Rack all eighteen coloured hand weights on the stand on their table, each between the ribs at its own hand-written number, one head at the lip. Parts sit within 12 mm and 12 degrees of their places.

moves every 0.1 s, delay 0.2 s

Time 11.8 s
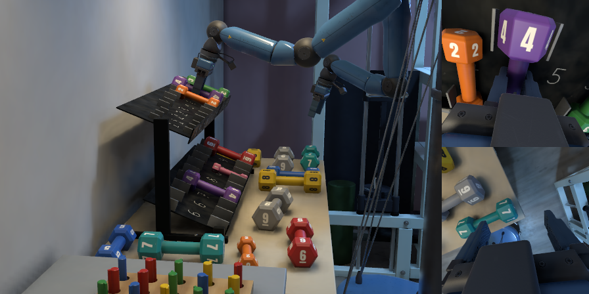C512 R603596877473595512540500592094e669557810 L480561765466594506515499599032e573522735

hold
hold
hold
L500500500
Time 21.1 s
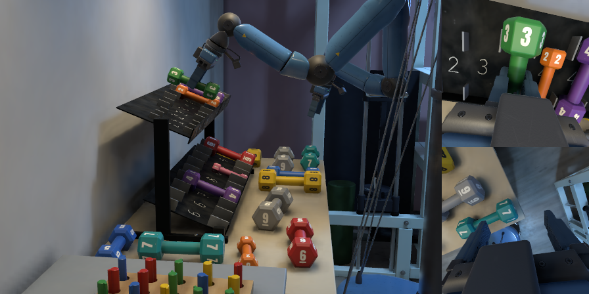C512 R603596877473596512540500591094e669557810 L478549728447584508515500599026e581535717

L499515501
L500514501
L501511501
L501507501
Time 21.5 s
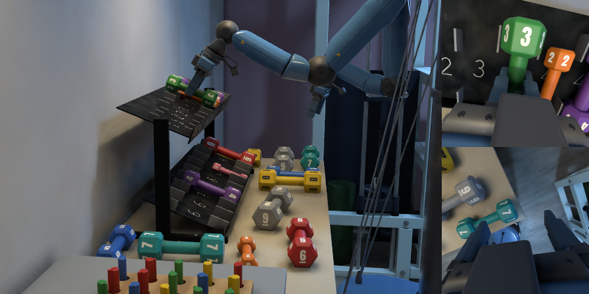C512 R603596877473596512540500592094e669557810 L476557728447585508515500599026e582536717

L501503500
L501498500
L502497500500500500500
hold
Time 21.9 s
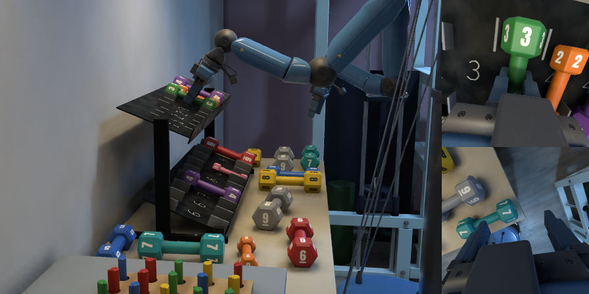C512 R603596877473596512540500592094e669557810 L475562728447584508515500599026e583536717

hold
L501500500500500500517
hold
hold
hold
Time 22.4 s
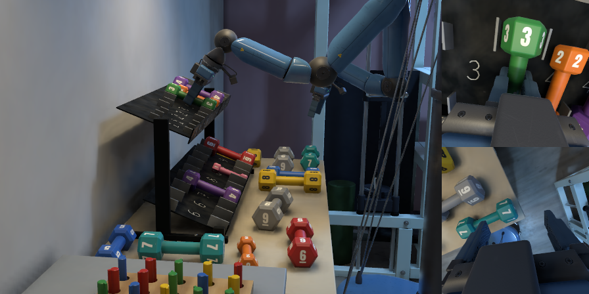C512 R603596877473595512540500592094e669557810 L475562728447584508515500599026e583536717

hold
hold
hold
hold
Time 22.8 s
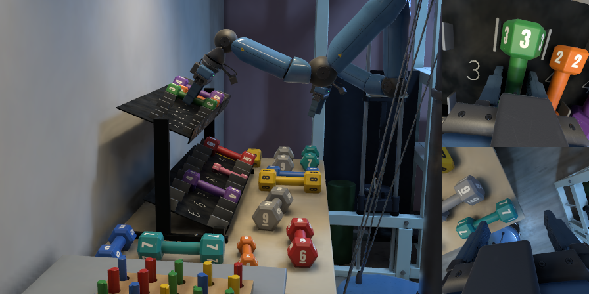C512 R603596877473595512540500591094e669557810 L475562729447584508515500599043e583536717

hold
hold
L500501500
L499502500
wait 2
